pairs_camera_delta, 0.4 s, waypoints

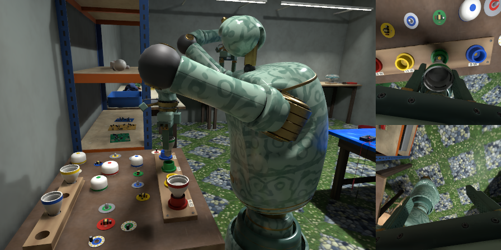R 217 -278 1287, -2 97 26, 65 -19 74, 110. L -71 65 838, -2 96 27, 15 -26 95, 50. Base. Camera 411, 2 -96 -27

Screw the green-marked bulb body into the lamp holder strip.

R: position x=+0 y=+0 z=-1 | L: position x=+2 y=+1 z=+4 rotation rx=+0.3 ry=-0.3 rz=-0.1 grip=-6 | base forward=+0 left=+0 turn_left=+0.0
